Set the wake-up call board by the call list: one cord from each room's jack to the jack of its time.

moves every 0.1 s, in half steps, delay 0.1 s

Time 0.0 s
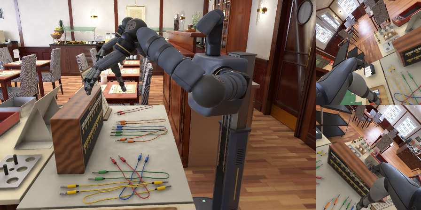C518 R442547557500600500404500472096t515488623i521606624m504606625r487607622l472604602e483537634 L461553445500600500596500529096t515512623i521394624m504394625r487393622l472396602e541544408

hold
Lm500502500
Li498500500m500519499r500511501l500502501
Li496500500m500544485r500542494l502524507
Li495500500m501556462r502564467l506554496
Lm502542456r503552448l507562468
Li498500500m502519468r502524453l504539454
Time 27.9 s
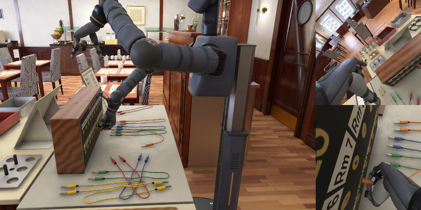C518 R421642555452565442501567574001t514535605i518557609m506545563r490543555l478542550e488561620 L433531489500600500600500496072t515512623i516395624m506457574r490460566l478461560e495522428

R484508501
R483506505
R481502510
R481498510
R480494505
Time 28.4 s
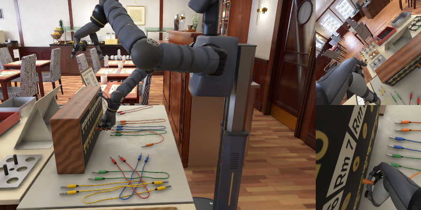C518 R421642555452565441500567574001t513535605i518557608m506545563r490543555l478542550e488561620 L433531488500600500600500496072t515512623i516395624m506457574r490460566l478461560e495522428

R480490503
R480490497
R480494497
R483500497
R494500500
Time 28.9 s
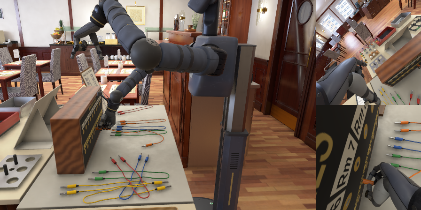C518 R421642555452565441501567574001t513535605i518557609m506545563r490543555l478542550e488561620 L433531489500600500600500496072t515512623i516395624m506457574r490460566l478461560e495522428

R506500500
R507500499
R506500500
Rt504515492i503485490
Rt504512494i502487492
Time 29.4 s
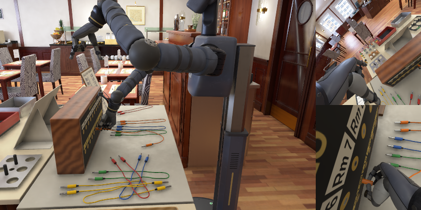C518 R422642555452565441500567574001t515535606i519557609m506545563r490543555l478542550e488561621 L432531488500600500600500496072t515512623i516395624m506457574r490460566l478461560e495522428

hold
Rt503508496i501491494m500500502r500499502l500499501
Rt501501500i497500497m500498507r500498506l501499503
Rt500495501i495507498m500499507r500499507l501498507
Rt501493502i497509499m500500506r500498508l501499505
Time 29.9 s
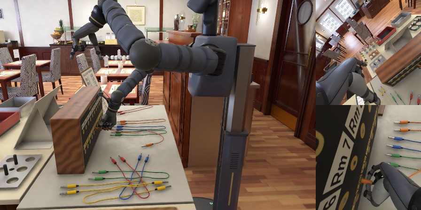C518 R422642555452565441500567574002t517534606i520558609m506543567r490541559l478541552e488561621 L432531488500600500600500496072t515512623i516395624m506457574r490460566l478461560e495522428

Rt501493501i498508499m500500506r500499505l500499503
Rt501497500i499503500r500499503l500500502
Rt500500499
Rr500500501l500500502
Ri500499500
R503498500
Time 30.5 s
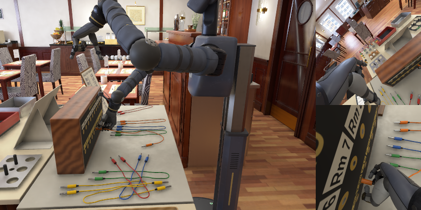C518 R422642555452565441500567574012t517528607i518566608m507543574r490540566l478540558e488561621 L432531488500600500600500496072t515512623i516395624m506457574r490460566l478461560e495522428

R513492507m499501501l501500501
R524482516
R539472523503500500500
R551464526506498500500
R562466529513498502500m501500500
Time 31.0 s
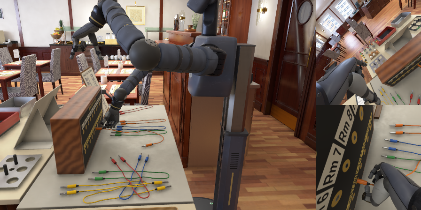C518 R426639558452565442500567574011t517528607i518566608m506544575r490540566l479539559e490558627 L432531488500600500600500496072t515512623i516395624m506457574r490460566l478461560e495522428

R567472532520498500500
R558492530527498502500
R543512527533498502500
R535520525534496500500
R534520523533496502500e486498474
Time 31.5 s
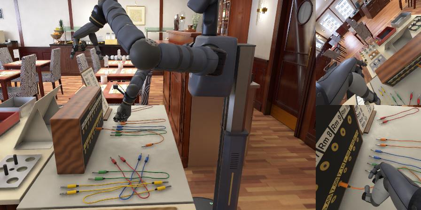C518 R443634567452576456497549587011t517528607i518565608m507544575r490540566l479539559e491554633 L432531488500600500600500496072t515512623i516395624m506457574r490460566l478461560e495522428

R535522525534496503500e488504473
R535522525534496503500e489512469
R534522523534498503500
R529524522531498503500
R518534516527496505500
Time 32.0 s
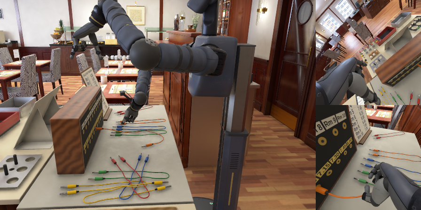C518 R452641575451585480493519598011t517528607i518565608m507544575r490540566l479539559e488556626 L432531488500600500600500496072t515512623i516395624m506457574r490460566l478461560e495522428

R507544510523498503500
R499542504516500502500
R496534501510498502500
R496518501
hold
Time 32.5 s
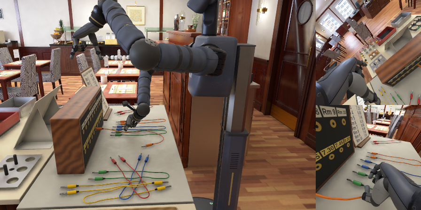C518 R454651578449586495490501600011t517528607i518565608m507544575r490540566l479539559e488564617 L432531488500600500600500496072t515512623i516395624m506457574r490460566l478461560e495522428

R500500500
hold
R499500499
R487502498500502500500
R475506500
R469510500
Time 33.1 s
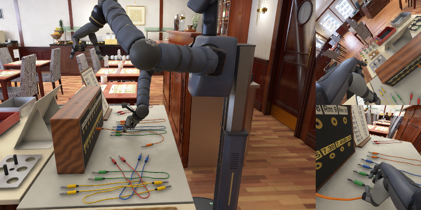C518 R452652578449586495491500600011t517528607i518565608m507544575r490540566l479539559e488564616 L432531488500600500600500496072t515512623i516395624m506457574r490460566l478461560e495522428

R467514498500502500500
R475518497
R484522498
R493526501
R499524501
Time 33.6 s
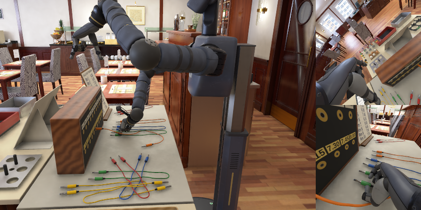C518 R445657578449586496492500600011t517528607i518565608m507544575r490540566l479539559e488567612 L432531488500600500600500496072t515512623i516395624m506457574r490460566l478461560e495522428

R500520500
R501518499
R500514500
R500510500
hold
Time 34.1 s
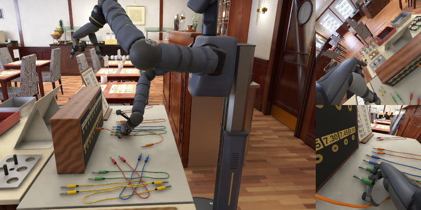C518 R445662578449586496492500600011t517528606i518565608m507544574r490540566l479539559e489570610 L432531488500600500600500496072t515512623i516395624m506457574r490460566l478461560e495522428

R501504501m499500500
hold
hold
hold
Rt499505500i500495500
hold
